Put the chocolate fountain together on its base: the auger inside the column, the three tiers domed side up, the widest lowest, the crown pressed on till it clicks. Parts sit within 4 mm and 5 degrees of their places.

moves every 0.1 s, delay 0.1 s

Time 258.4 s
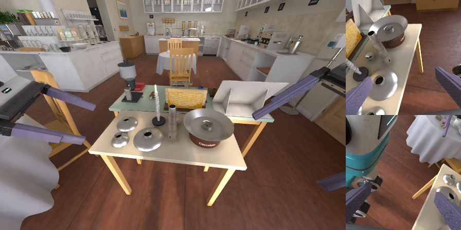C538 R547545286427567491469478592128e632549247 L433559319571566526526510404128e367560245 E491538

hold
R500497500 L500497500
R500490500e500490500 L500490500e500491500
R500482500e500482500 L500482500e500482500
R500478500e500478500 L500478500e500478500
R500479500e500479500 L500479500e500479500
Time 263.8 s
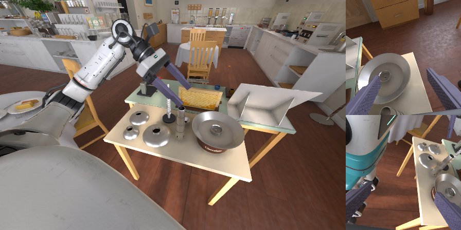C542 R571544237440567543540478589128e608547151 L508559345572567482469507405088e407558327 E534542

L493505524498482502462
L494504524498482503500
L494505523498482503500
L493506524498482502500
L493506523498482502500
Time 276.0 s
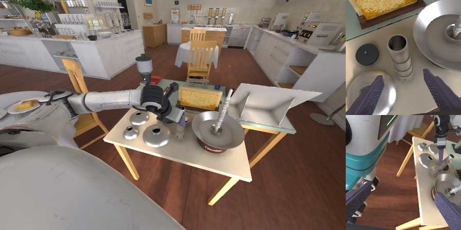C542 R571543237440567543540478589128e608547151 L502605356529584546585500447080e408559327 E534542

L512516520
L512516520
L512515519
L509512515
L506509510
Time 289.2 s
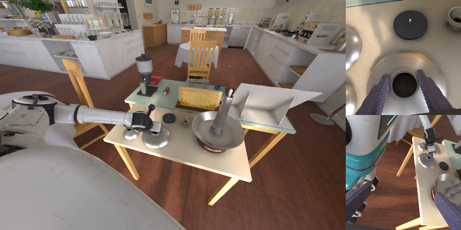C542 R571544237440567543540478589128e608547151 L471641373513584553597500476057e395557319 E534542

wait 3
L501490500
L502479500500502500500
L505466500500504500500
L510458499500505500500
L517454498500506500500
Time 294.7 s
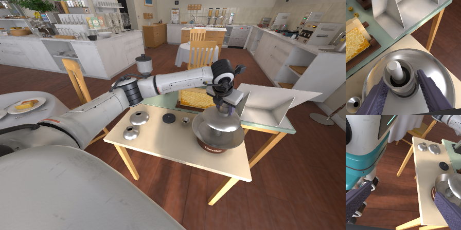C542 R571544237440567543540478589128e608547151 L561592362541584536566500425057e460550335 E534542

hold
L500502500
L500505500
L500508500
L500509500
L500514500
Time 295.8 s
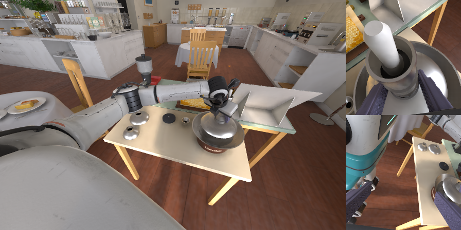C542 R571544237440567543540478589128e608547151 L561606362541584536565500424057e459557334 E534542

hold
hold
L500501500
hold
L500502500500500500513
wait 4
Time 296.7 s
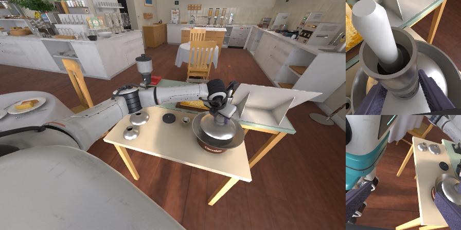C542 R571544237440567543540478589128e608547151 L561608362541584535565500424070e458558334 E534542

hold
L499498499500500500518
L493496494
L485492487
L476488478
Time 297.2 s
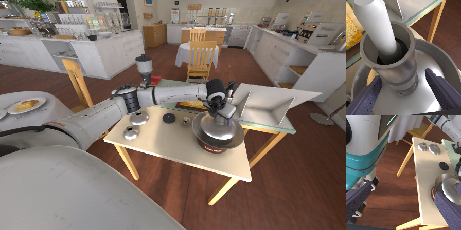C542 R571544237440567543540478589128e608547151 L558606359542584535565500424088e455558335 E534542

L470483471500499500500
L470479466500496501500
L472477466500493501494
L467481475500490500500
L460489489499488501500
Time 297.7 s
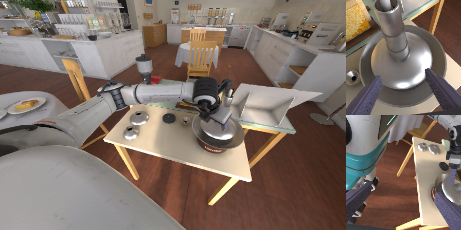C542 R571544237440567543540478589128e607547151 L541595343539583540572500431088e444555337 E534542

L456501507499488501500e470496500
L455511521499489501500
L455515527499490501500
L455515528500490500500
L456515528500490500500
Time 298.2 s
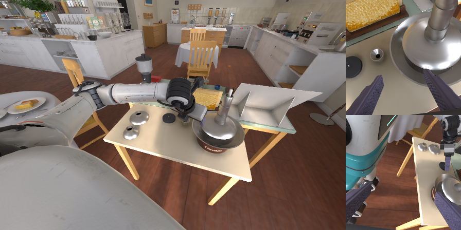C542 R571543237440567543540478589128e608547151 L517599353529584546585500447082e423554334 E534542

L456515527500491501500
L455515527500491501500
L455514527500490500500
L456514527500490500500e469491485
L456515527500490500500e473490485
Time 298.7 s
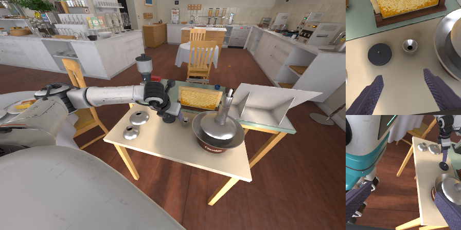C542 R571543237440567543540478589128e608547151 L492607369520584550593500463082e404552326 E534542

L456515527500490500500
L456515527500491500500
L455514527500491501500
L455514526500490501500
L456515526501490500500
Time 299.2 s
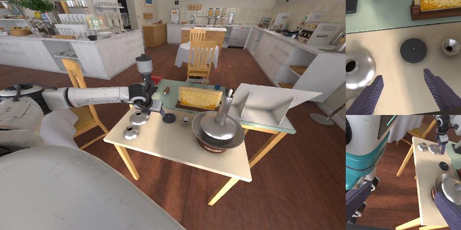C542 R571544237440567543540478589128e608547151 L467616384510584553598500481082e392548318 E534542

L456515527501490500500
L455515527500490500500
L456514526500491500500
L458514525500491500500
L462513523500491500500
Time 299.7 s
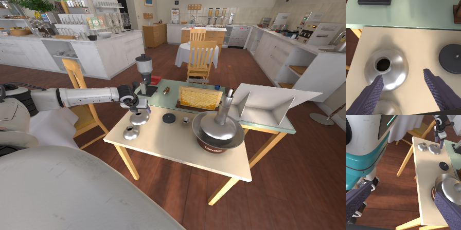C542 R571544237440567543540478589128e608547151 L443624399501584554600499499082e388547315 E534542

L471509517500494501500
L481505511500496501500
L492503505
L498501501
hold
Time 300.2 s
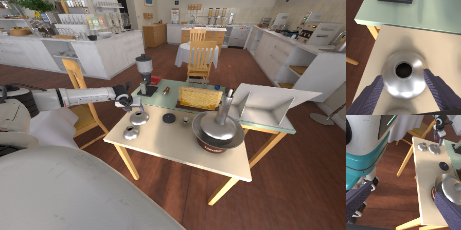C542 R571544237440567543540478589128e608547151 L434627404497584554600500506082e388547315 E534542

hold
L500508505
L500517511
L500524516
L499525518e514511510
L499522515
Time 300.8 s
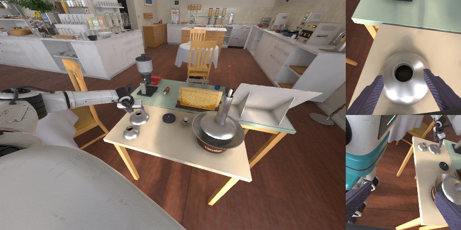C542 R571544237440567543540478589128e608547151 L434635409497584554600500506082e393552319 E534542

L500515511
L500508505
hold
hold
L500500500501500500460
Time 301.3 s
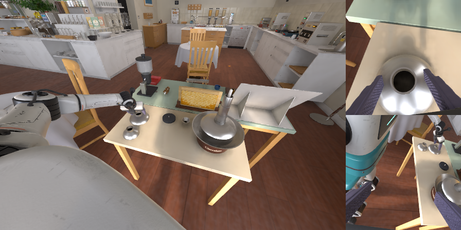C542 R571544237440567543540478589128e608547151 L434641413497584554600500506082e396554320 E534542

L500500500500500500460
L500500500500500500460
hold
L500500499500500500460
L500500499500500500460
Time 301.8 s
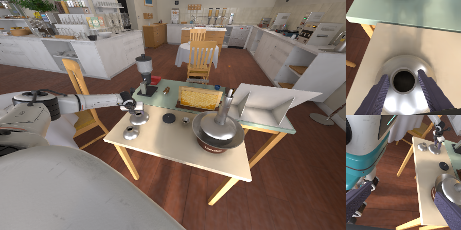C542 R571544237440567543540478589128e608547151 L434641413497584554600500506051e396554320 E534542

L500500500500500500490
L500500500500500500490
L500500500500500500490
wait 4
L500490500500501500500
L502478500500502500500
L508465498500504500500
L517458494500507500500
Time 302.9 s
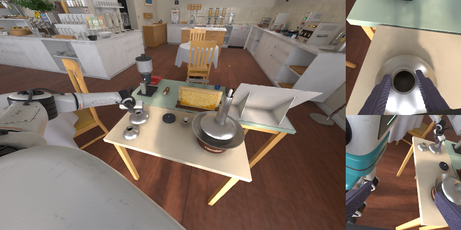C542 R571544237440567543540478589128e608547151 L435635413498584554600500504051e394551319 E534542

L526459489500508500500
L535463487500508500500
L539466485500508500500
L540467485500508500500
L539467485500509499500
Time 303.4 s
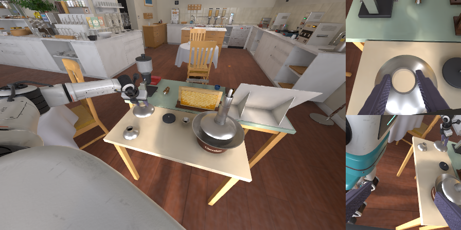C542 R571544237440567543540478589128e608547151 L451614406506584554599501489051e393547319 E534542

L539467485500509499500
L539467484500508500500
L540467484500508500500e515496512
L539467485500508500500e517495513
L539467485500508500500e520496514
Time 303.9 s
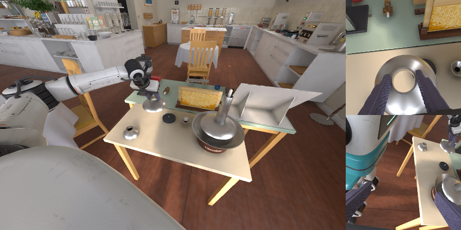C542 R571544237440567543540478589128e608547151 L473595397515584553596500473051e400546325 E534542

L539467484500508500500e522497514
L539467484500508500500e523494514
L539467484500508499500
L539467484500508499500
L539466485500508500500
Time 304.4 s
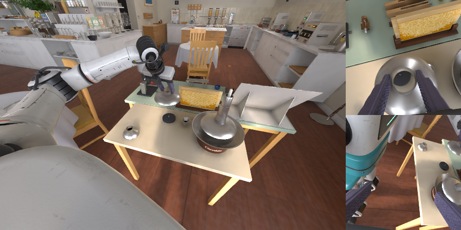C542 R571543237440567543540478589128e608547151 L495576388523584550591500458051e413542332 E534542

L539467484500508500500
L539467484500508500500
L539467484500508500500
L539467484501508499500
L539468484501508499500
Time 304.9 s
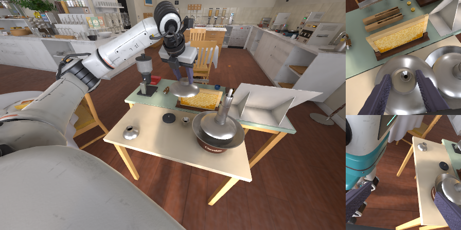C542 R571543237440567543540478589128e608547151 L517558379530584545583500445051e432535337 E534542

L541472483500509500500
L544476482500509500500
L547484481501508499500
L549492479501508499500
L549499480500508499500
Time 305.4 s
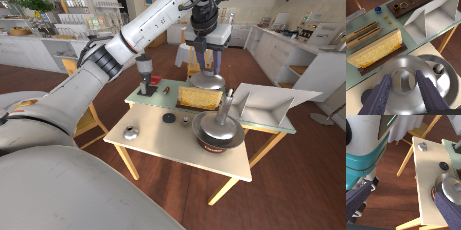C542 R571543237440567543540478589128e608547151 L541546369537584540573500432051e454527337 E534542

L546505481500508499500
L535515485500506500500
L522524491500504500500
L510531496
L502532499
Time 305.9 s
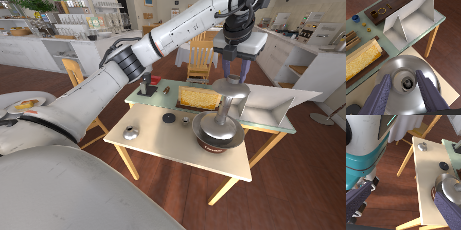C542 R571543237440567543540478589128e608547151 L560554361541584535565500424051e464531335 E534542

L499527500
L499520499
L500510500
hold
hold
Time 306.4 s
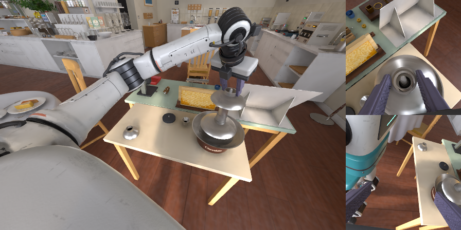C542 R571543237440567543540478589128e608547151 L560565361541584535565500424051e462536336 E534542

hold
L500505500
L501512500
L500521501
L500526500
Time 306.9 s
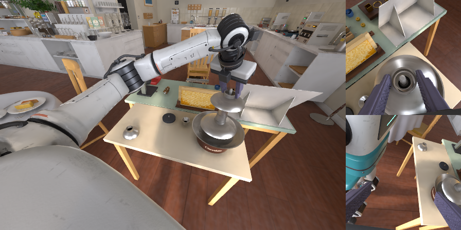C542 R571543237440567543540478589128e608547151 L560570361541584535565500424051e462539336 E534542

L500524500
L500517500
L500508500
hold
hold
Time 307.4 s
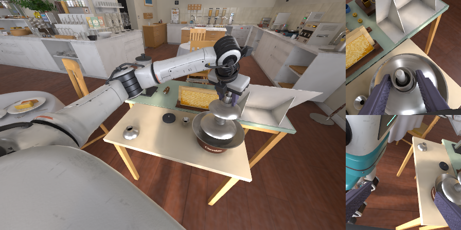C542 R571543237440567543540478589128e608547151 L560578361541584535565500424051e460543336 E534542

L499503500
L499506500
L500508500
L500510500
L500515500
L500520500
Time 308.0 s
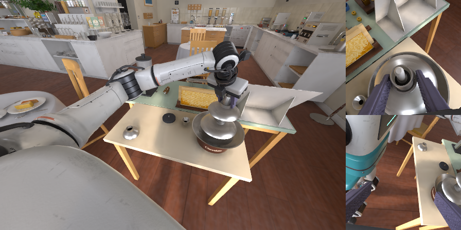C542 R571543237440567543540478589128e608547151 L560582361541584535565500424051e460546336 E534542

L500521500
L500519500
L500515500
L500510500
L500505500
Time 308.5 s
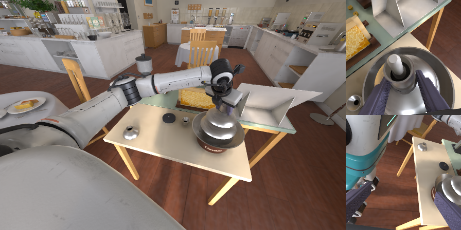C542 R571543237440567543540478589128e608547151 L560593361541584535565500424051e459550336 E534542

hold
hold
L500502500500500500513
hold
hold
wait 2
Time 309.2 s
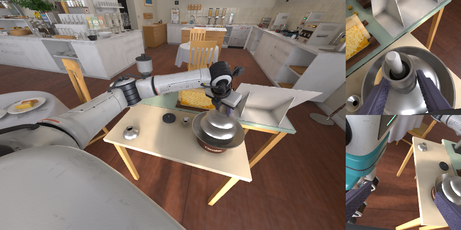C542 R571543237440567543540478589128e608547151 L560593361541584535565500424064e458551336 E534542

hold
L498498499500500500518
L492496493
L484493487
L473490481
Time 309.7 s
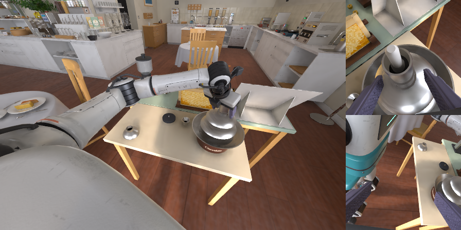C542 R571543237440567543540478589128e608547151 L557592358541584536565500424082e455550336 E534542

L462491478500499500494
L454498484499495500500
L449506494499490501500
L448513502499488501500
L448517507498487501500e459501494
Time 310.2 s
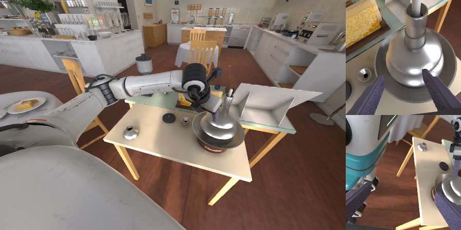C542 R571543237440567543540478589128e608547151 L532592352537584540574500433076e434552337 E534542

L447518508498487501500
L448518508499487501500
L448518508499487501500
L448518508499487501500
L448517508499488501500
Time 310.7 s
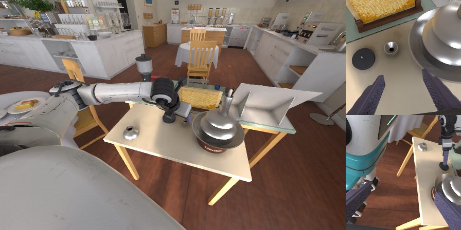C542 R571543237440567543540478589128e608547151 L503602357526585546588499453076e410552330 E534542

L448517507498488501500
L448517508498487501500
L448518508499487501500
L448518507499487501500
L449517507499488501500
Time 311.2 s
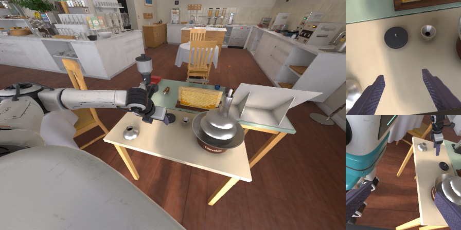C542 R571543237440567543540478589128e608547151 L474612362513586549597499476076e391547317 E534542

L449517507499488501500
L448517507499487501500
L448517507499487501500
L448517507499488500500
L451516507499488500500
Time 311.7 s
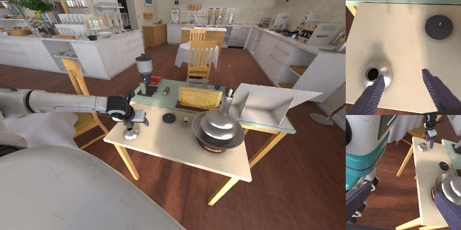C542 R571543237440567543540478589128e608547151 L445621366501587549600499500076e379537305 E534542

L455515506499489501500
L466511505500492501500
L478507503500495500500
L489503501500497500500
L497501500
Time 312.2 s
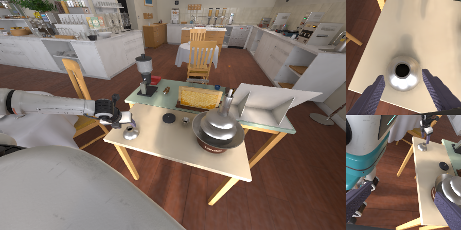C542 R571543237440567543540478589128e608547151 L429627368494587548599499513076e376533300 E534542

hold
hold
L500508505
L499518510
L498525514
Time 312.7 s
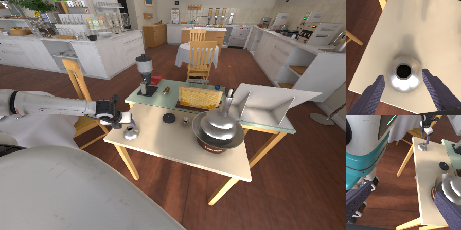C542 R571543237440567543540478589128e608547151 L428631370494587548599500513076e378535302 E534542

L498526515
L499522513
L499516510
L499509504
hold
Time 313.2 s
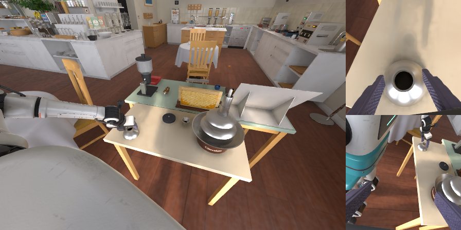C542 R571543237440567543540478589128e608547151 L428641376494587548599500513076e381541307 E534542

hold
L500499501500500500460
L500500501500500500460
L500500500500500500460
hold
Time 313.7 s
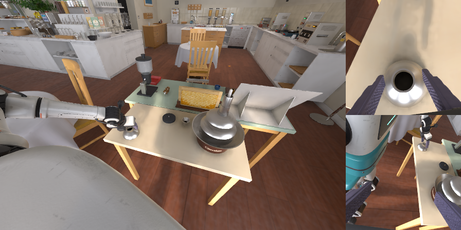C542 R571543237440567543540478589128e608547151 L428641376494587548599500513076e381541307 E534542

hold
L500500500500500500460
L500500501500500500490
L500500500500500500490
L500500500500500500490
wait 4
L501490500500501500500
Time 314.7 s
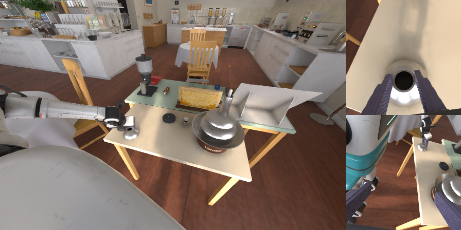C542 R571543237440567543540478589128e608547151 L428641376494587548599500513045e381541307 E534542

L502478500500502500500
L509466499500505500500
L517460498500508500500
L528460497500509500500
L536464497500509500500
